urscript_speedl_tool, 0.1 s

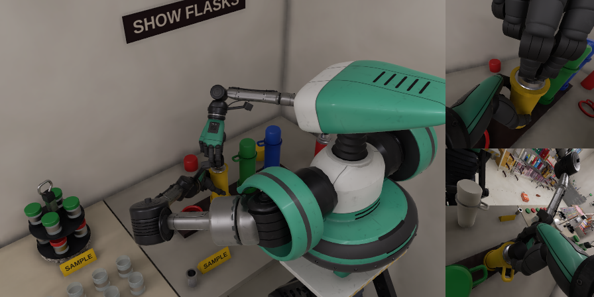R -47 899 1145, 0 100 0, -26 0 -97, 35, tips 14 21 124, 24 71 125, 6 71 125, -10 41 64, -22 39 57. L -47 1021 1146, 69 69 21, 30 0 -95, 52, tips 16 -12 125, 24 -78 125, 6 -80 125, -10 -43 56, -22 -42 51. Base. Camera 1116, -2 60 80, 100 3 0

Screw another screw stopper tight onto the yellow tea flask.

speedl(in_tool([-0.004, -0.001, 0.004, 0.04, 0.01, 2.00]), a=5) # right
rq_move(203) # right
set_thumb([0.000, 0.000, 0.000]) # right
set_index([0.000, 0.000, 0.000]) # right
set_middle([0.000, 0.000, 0.000]) # right
set_ring([0.000, 0.000, -0.018]) # right
set_little([0.000, 0.000, 0.000]) # right
speedl(in_tool([0.000, 0.000, 0.000, 0.00, 0.00, 0.00]), a=5) # left
rq_move(156) # left
set_thumb([0.000, 0.000, 0.000]) # left
set_index([0.000, 0.000, 0.000]) # left
set_middle([0.000, 0.000, 0.000]) # left
set_ring([0.000, 0.000, 0.000]) # left
set_little([0.000, 0.000, 0.000]) # left
set_base([0.000, 0.000, 0.00])
